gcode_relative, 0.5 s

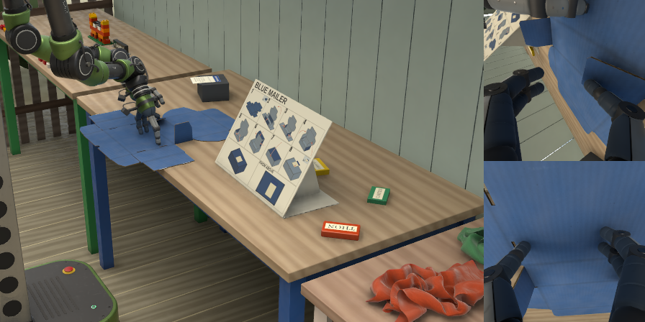R 441 -43 20, 13 3 -99, -3 100 2, 95, tips 0 -57 146, 12 55 147, -12 55 147. L 519 63 67, 37 -80 -47, 7 53 -85, 55, tips 0 36 145, 12 -36 146, -12 -36 146. Base. Camera -486 -2206 995, 47 78 -42, 86 -51 0

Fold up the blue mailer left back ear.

T1 G91 G1 X0.1 Y0.3 Z-0.3 A-0.1 B-0.2 C0.0 S77.6
T1 M100 (thumb) 0.0 5.7 0.1
T1 M100 (index) 0.0 -6.7 -1.6
T1 M100 (middle) 0.0 -4.9 -0.2
T2 G91 G1 X0.3 Y19.0 Z18.6 A0.0 B0.0 C0.0 S54.8
